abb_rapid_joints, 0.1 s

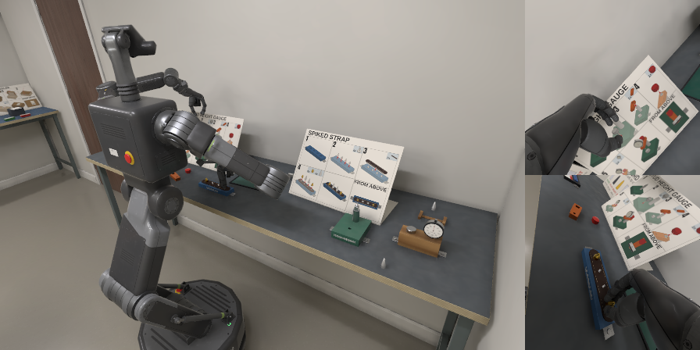R joints 36 45 -73 130 27 -62 33, 297 -59 40, 0 1 -100, 66 75 1, 6, tips 14 36 124, 23 54 125, 7 59 125, -11 42 56, -22 42 51. L joints 101 63 -88 112 77 -68 37, 481 248 303, 0 0 -100, -97 26 0, 25, tips 15 -27 124, 24 -67 126, 6 -66 125, -10 -40 66, -21 -39 60. Torso joints 389. Base. Camera -546 -959 699, 70 55 -45, 59 -80 -7
T_ROB_R: MoveAbsJ [36.1,45.1,-73.4,130.1,27.4,-61.9,33.4], vmax, fine, tool0;
T_ROB_R: g_MoveTo 5.7;
T_ROB_R: Set_thumb [14.5,35.8,124.4];
T_ROB_R: Set_index [23.4,54.0,125.4];
T_ROB_R: Set_middle [6.8,59.0,125.2];
T_ROB_R: Set_ring [-10.5,42.2,56.5];
T_ROB_R: Set_little [-22.0,41.8,51.2];
T_ROB_L: MoveAbsJ [100.5,62.7,-88.3,111.9,76.8,-67.9,37.4], vmax, fine, tool0;
T_ROB_L: g_MoveTo 24.5;
T_ROB_L: Set_thumb [14.8,-26.9,124.4];
T_ROB_L: Set_index [23.6,-66.5,125.7];
T_ROB_L: Set_middle [6.3,-66.2,125.3];
T_ROB_L: Set_ring [-9.6,-40.0,65.6];
T_ROB_L: Set_little [-21.3,-39.0,59.8];
Set_torso [388.6];
Set_base [0.0,0.0,0.0];

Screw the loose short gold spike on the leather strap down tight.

T_ROB_R: MoveAbsJ [26.0,35.3,-69.1,132.5,5.3,-85.2,58.7], vmax, fine, tool0;
T_ROB_R: g_MoveTo 0.0;
T_ROB_R: Set_thumb [15.8,46.0,121.5];
T_ROB_R: Set_index [22.5,50.8,124.3];
T_ROB_R: Set_middle [6.3,53.0,122.6];
T_ROB_R: Set_ring [-10.1,41.7,56.8];
T_ROB_R: Set_little [-21.5,41.8,51.2];
T_ROB_L: g_MoveTo 24.1;
T_ROB_L: Set_thumb [14.6,-26.9,124.3];
T_ROB_L: Set_index [23.6,-66.6,125.7];
T_ROB_L: Set_middle [6.3,-66.3,125.3];
T_ROB_L: Set_ring [-9.6,-40.0,65.7];
T_ROB_L: Set_little [-21.1,-39.1,59.9];
